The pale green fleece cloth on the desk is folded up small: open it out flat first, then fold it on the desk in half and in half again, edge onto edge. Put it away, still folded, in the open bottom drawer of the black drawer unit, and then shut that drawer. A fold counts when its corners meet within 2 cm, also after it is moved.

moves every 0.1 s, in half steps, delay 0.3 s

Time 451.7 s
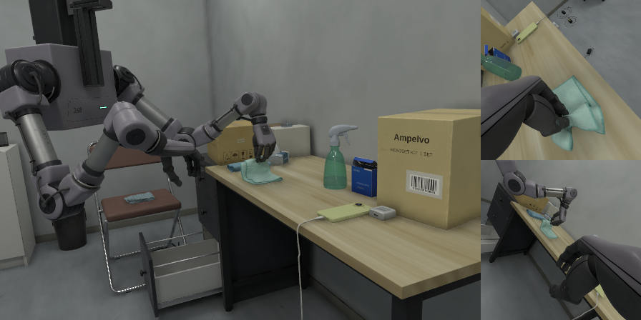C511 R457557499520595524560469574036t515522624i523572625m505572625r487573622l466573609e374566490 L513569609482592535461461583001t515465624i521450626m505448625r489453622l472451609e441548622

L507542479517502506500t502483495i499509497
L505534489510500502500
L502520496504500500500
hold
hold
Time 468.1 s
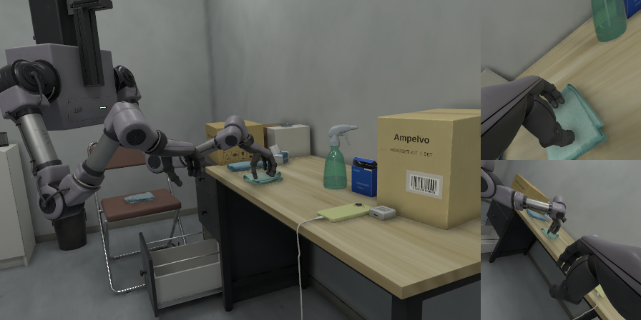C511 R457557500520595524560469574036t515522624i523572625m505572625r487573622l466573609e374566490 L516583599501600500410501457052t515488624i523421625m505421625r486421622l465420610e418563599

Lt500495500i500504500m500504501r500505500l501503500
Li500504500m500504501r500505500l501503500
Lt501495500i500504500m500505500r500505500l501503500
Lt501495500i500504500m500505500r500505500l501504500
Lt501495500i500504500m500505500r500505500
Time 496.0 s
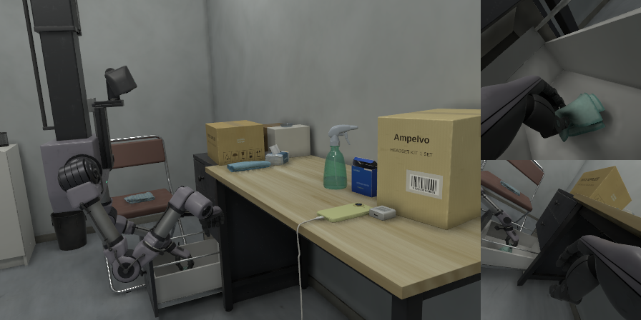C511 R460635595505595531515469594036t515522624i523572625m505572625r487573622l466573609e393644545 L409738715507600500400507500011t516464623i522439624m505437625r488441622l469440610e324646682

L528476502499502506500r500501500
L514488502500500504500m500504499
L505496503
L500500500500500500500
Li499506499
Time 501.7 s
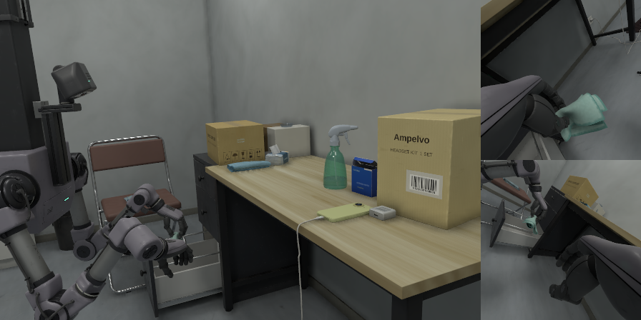C511 R437634515511595529533469589036t515522624i523572625m505572625r487573622l466573609e362644480 L421649614507600499400507503010t516464623i522440625m505438625r488443622l470443610e331650604

hold
hold
hold
hold
hold
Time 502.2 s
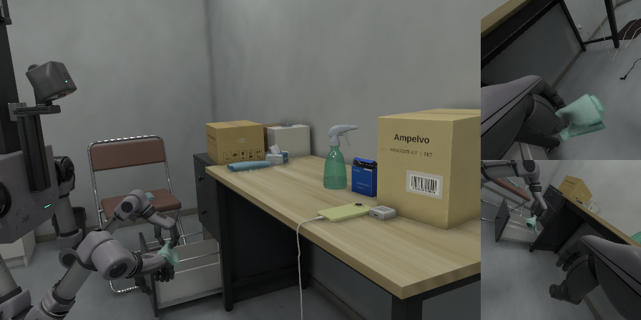C511 R428635496512595528537469588036t515522624i523572625m505572625r487573622l466573609e352644465 L417649596507600499401507508010t516464623i522440625m505438625r488443622l470443610e327650589

hold
hold
hold
hold
hold
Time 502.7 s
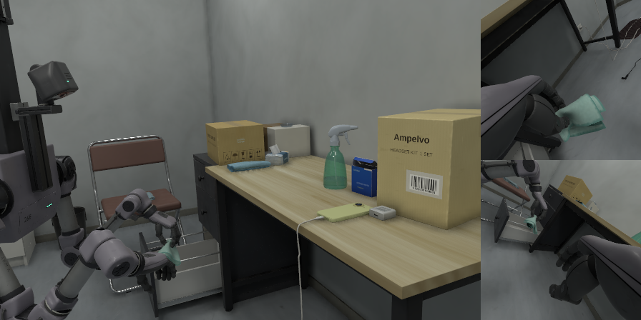C511 R429635498512595529537469588036t515522624i523572625m505572625r487573622l466573609e352644466 L418649597507600499401507508010t516464623i522440625m505438625r488443622l470443610e328650590

hold
hold
hold
R516492508503500499500 L514480507500498496500
R533482515 L532458513501494489500
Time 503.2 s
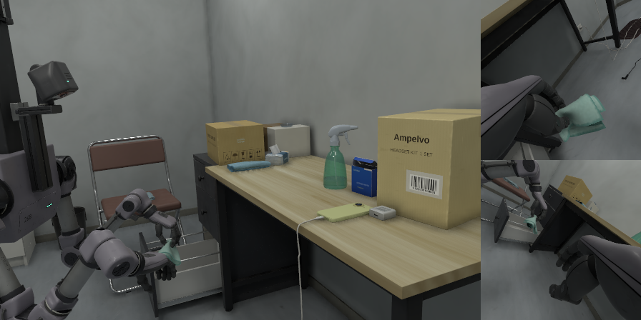C511 R429635498512595529537469588036t515522624i523572625m505572625r487573622l466573609e352644466 L418649597507600499401507508010t516464623i522440625m505438625r488443622l470443610e327650590

R553472525505502498500 L551436517500492482500
R566464529509502495500 L565422522499490478500
R570462530509502495500 L569416523500490476500
R568462529506502496500 L565416522500490476500
R566460529506502496500 L561414520500490476500
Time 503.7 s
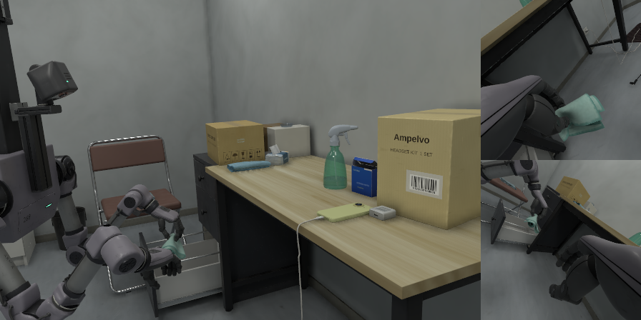C511 R435631501513594531537467587036t515522624i523572625m505572625r487573622l466573609e358641470 L424641599514599500401514505010t516464623i522440625m505438625r488443622l470443610e334649592

R562460527509502495500 L560410519500490476500
R560458528509502495500 L556406517499488478500
R555456524506502496500 L550404517500490482500
R552452522506502496500 L544400514501490487500
R548450520506502496500 L538396513502490490500
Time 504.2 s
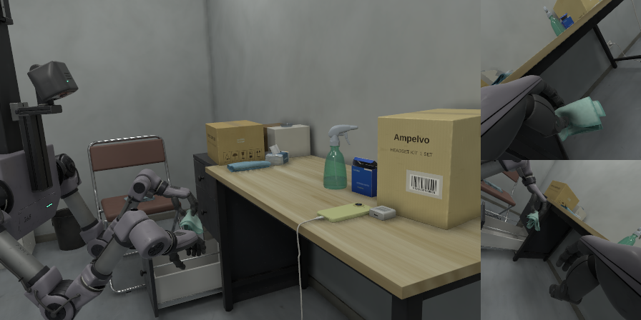C511 R453621509516591538537459583036t515522624i523572625m505572625r487573622l466573609e373633478 L441618605534594502406534496009t515463623i522440625m505438625r488443622l470443610e353644597

R542450519506502496500 L533396509502490492500
R538450518506502496500 L530396507502492492500
R536450517506502496500 L532394508502492492500
R538448518506502496500 L536396512502490492500
R540446519506502496500 L551408517500490496500
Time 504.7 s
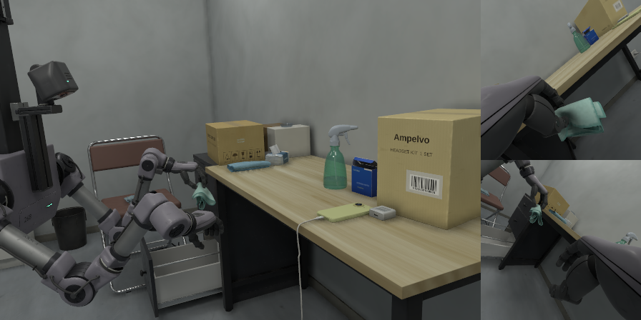C511 R466608515519588543537453580036t515522624i523572625m505572625r487573622l466573609e384622482 L453591609544589506411545488009t515463623i522440625m505438625r488443622l470443610e376631596

R538448518506502496500 L567424522499490502500
R534452516 L582446527498490510500
R531458514503500499500 L592466530496488518500
R527462513503500499500 L596486531495490520500
R524466511 L596494531496490518500
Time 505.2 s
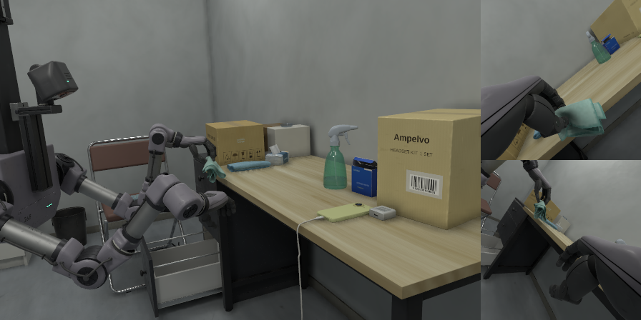C511 R476595520523585547537448577036t515522624i523572625m505572625r487573622l466573609e393611484 L465566613547588510414548481009t515463623i522440625m505438625r488443622l470443610e395610594

R518474508503502499500 L580500526495492515500
R513480506 L561500520497494512500
R505490503 L533502511
R502496501
hold
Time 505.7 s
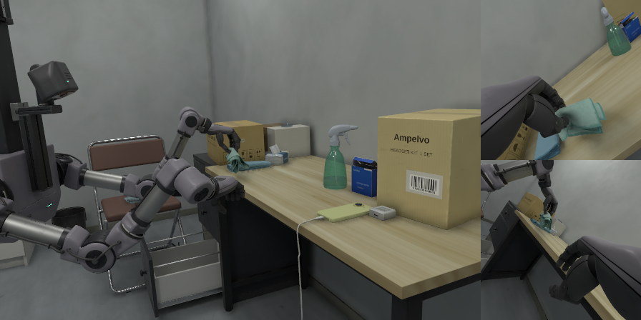C511 R483585523523584549536446576036t515522624i523572625m505572625r487573622l466573609e398601485 L488561621530595509410532471009t515463623i522440625m505438625r488443622l470443610e406587596

hold
hold
hold
hold
hold
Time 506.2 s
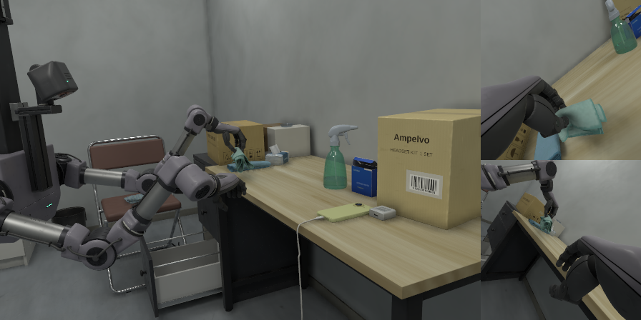C511 R484584524524584549537446575036t515522624i523572625m505572625r487573622l466573609e399600485 L492562623528596509409530470009t515463623i522440625m505439625r488443622l470443610e407583596

hold
hold
L504512502499500502500
L507524503498500504500
L504534502498498504500
L496534498498498504500
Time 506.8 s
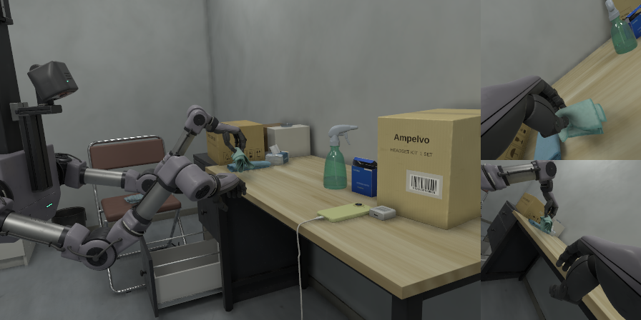C511 R484584524524584549537446575036t515522624i523572625m505572625r487573622l466573609e399600485 L492562623528595509409530470009t515463623i522440625m505439625r488443622l470443610e407584596

L486530493
L476518491499500502500m500504499
L470514488500500504500
L470512488
L473512487
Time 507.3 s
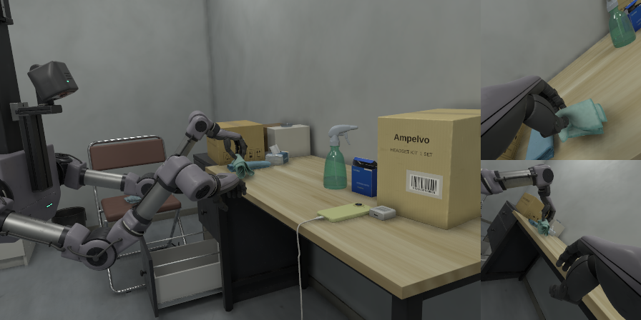C511 R484583524524584549537446575036t515522624i523572625m505572625r487573622l466573609e399600485 L492569622526596508409527469009t515463623i522440625m505439625r488443622l470443610e405589596

L475512488498500504500
L477514492
L483518494498500504500
L487522494
L491520496498500504500
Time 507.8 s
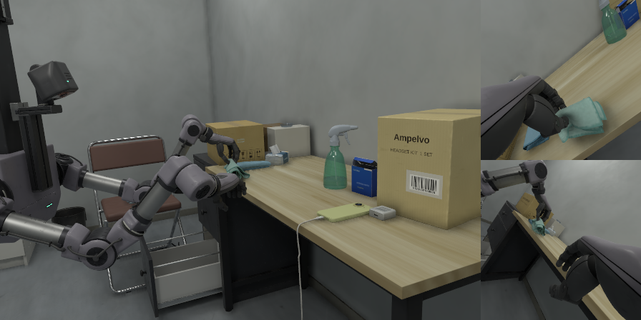C511 R484583524524584549537446575036t515522624i523572625m505572625r487573622l466573609e399600485 L484573619523597508408525469009t515463623i522440625m505439625r488443622l470443610e403595595

L495520497
L498518499498500504500
L502516501
L502514501
hold
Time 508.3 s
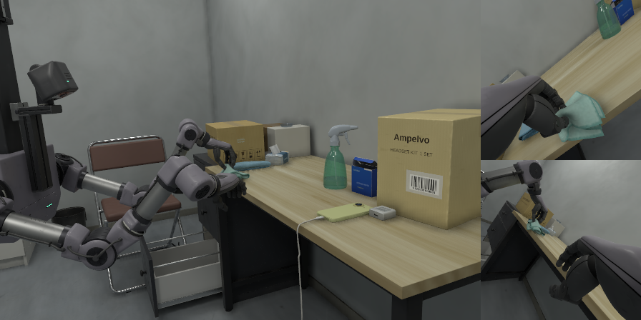C511 R484583524524584549537446575036t515522624i523572625m505572625r487573622l466573609e399600485 L481578618521598507408522469008t515463623i522440625m505439625r488444622l470443610e401600595

hold
L500500500
hold
hold
L498500499
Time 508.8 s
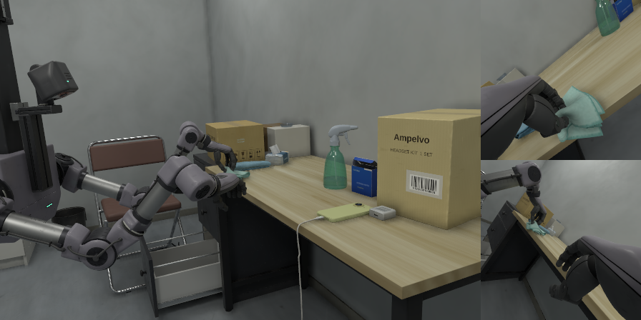C511 R484583524524584549537446575036t515522624i523572625m505572625r487573622l466573609e399600485 L481580618520598506407521469008t515463623i522440625m505439625r488444622l470443610e401601595

L495500497502502501500t501493498i500504499m500503499r500499500l500498500
L495500497t500503500i500498500m500498500r499494500l499494500
L495500497t500505501i500497500m500499500
L495500497t500509501i501494500m500495500r499491500l499494500
L495500497t500506501i500497500m500498500r500497500
L494500499t500508501i500495501m500495500r500495500l499494500
L494500499i500499500m500499500r500499500l499497500
